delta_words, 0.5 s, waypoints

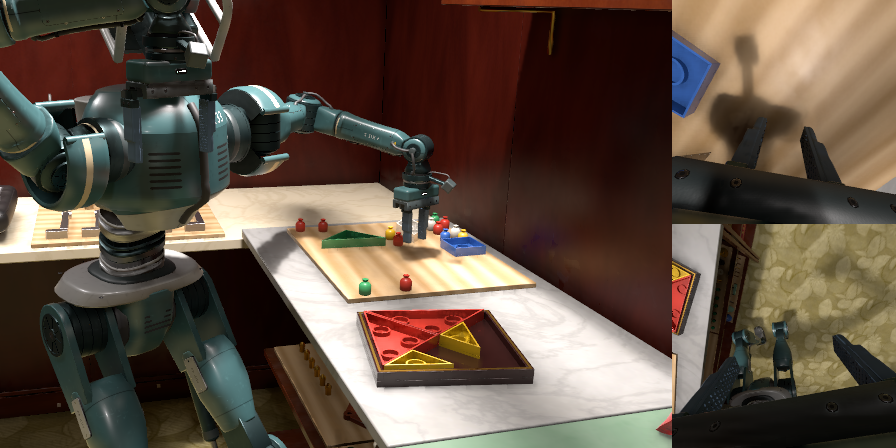R -221 200 1087, 0 100 0, -66 0 -75, 110. L 201 530 1813, 1 100 -2, -74 0 -67, 41. Base. Camera 600, 1 27 96, 100 -3 0

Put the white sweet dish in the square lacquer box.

R right 0 L right 9 down 1 away 153 ccw 44 tipleft 1 B500500500
